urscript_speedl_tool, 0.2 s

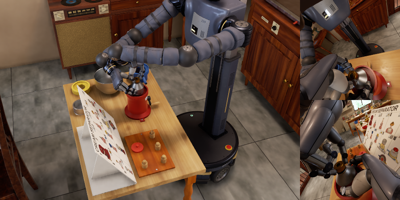R -80 1065 1322, 86 50 -8, -9 -1 -100, 61, tips 16 8 124, 24 84 125, 7 83 125, -10 43 56, -22 41 51. L -70 1012 1324, 0 100 1, -71 1 -71, 24, tips 17 -26 124, 23 -65 125, 7 -64 124, -10 -43 56, -22 -41 51. Base. Camera 1228, 0 66 75, 100 0 0

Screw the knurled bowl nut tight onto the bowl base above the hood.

speedl(in_tool([0.000, 0.000, 0.000, 0.00, 0.00, 0.00]), a=5) # right
rq_move(131) # right
set_thumb([0.000, 0.009, 0.000]) # right
set_index([0.000, 0.000, 0.000]) # right
set_middle([0.000, 0.000, 0.000]) # right
set_ring([0.000, 0.000, 0.000]) # right
set_little([0.000, 0.000, 0.000]) # right
speedl(in_tool([0.000, 0.000, 0.000, 0.00, 0.00, 0.00]), a=5) # left
rq_move(234) # left
set_thumb([-0.005, -0.001, -0.001]) # left
set_index([0.001, -0.007, 0.002]) # left
set_middle([0.000, 0.000, 0.000]) # left
set_ring([0.000, 0.000, 0.000]) # left
set_little([0.000, 0.000, 0.000]) # left
set_base([0.000, 0.000, 0.00])
